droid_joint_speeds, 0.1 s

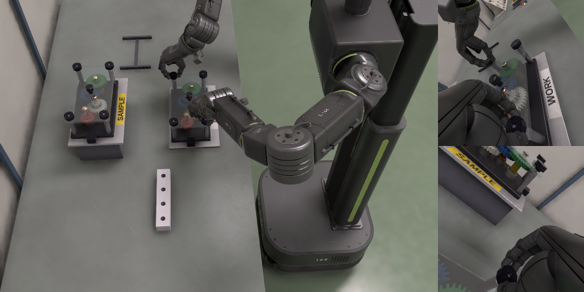R joints 103 31 -114 111 55 -70 98, 537 -83 95, 0 0 -100, 99 -13 0, 17, tips 9 23 104, 19 52 105, 5 54 105, -9 36 47, -18 35 43. L joints 110 51 -123 122 87 -32 7, 444 102 94, 0 0 -100, -44 90 0, 16, tips 15 -26 104, 20 -55 105, 3 -52 105, -9 -36 47, -18 -35 43. Torso joints 711. Base. Camera 457 999 1173, -3 -60 -80, -100 5 0

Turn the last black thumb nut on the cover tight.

[0.00, 0.00, 0.00, 0.00, 0.00, 0.00, 0.00, 0.99, 0.000, 0.000, 0.000, 0.000, 0.000, 0.000, 0.000, 0.000, 0.000, 0.000, 0.000, 0.000, 0.000, 0.000, 0.000, 0.00, 0.00, 0.00, 0.00, 0.00, 0.00, 0.00, 1.00, 0.000, 0.000, 0.000, 0.000, 0.000, 0.000, 0.000, 0.000, 0.000, 0.000, 0.000, 0.000, 0.000, 0.000, 0.000, 0.000, 0.000, 0.000, 0.00]
